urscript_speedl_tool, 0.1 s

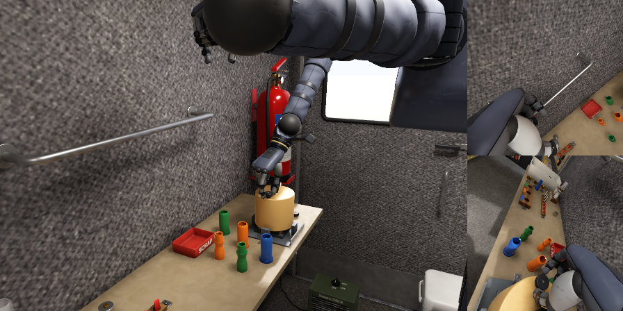R 101 392 957, 0 100 -1, -76 0 -65, 16, tips 16 26 124, 15 70 126, 7 44 67, -10 40 60, -21 40 54. L -29 -9 723, 0 100 0, 81 0 -58, 29, tips 15 -17 125, 15 -77 126, 6 -44 74, -10 -40 66, -21 -39 60. Base. Camera 1305, 0 27 96, 100 2 0

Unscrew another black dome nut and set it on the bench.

speedl(in_tool([-0.003, -0.002, -0.002, 0.06, -0.06, 1.49]), a=5) # right
rq_move(209) # right
set_thumb([-0.010, -0.015, 0.010]) # right
set_index([0.000, 0.000, 0.000]) # right
set_middle([0.000, -0.004, -0.023]) # right
set_ring([0.000, 0.000, 0.000]) # right
set_little([0.005, -0.006, 0.012]) # right
speedl(in_tool([0.000, 0.000, 0.000, 0.00, 0.00, 0.00]), a=5) # left
rq_move(178) # left
set_thumb([0.000, 0.000, 0.000]) # left
set_index([0.000, 0.000, 0.000]) # left
set_middle([0.000, 0.000, 0.000]) # left
set_ring([0.000, 0.000, 0.000]) # left
set_little([0.000, 0.000, 0.000]) # left
set_base([0.000, 0.000, 0.00])
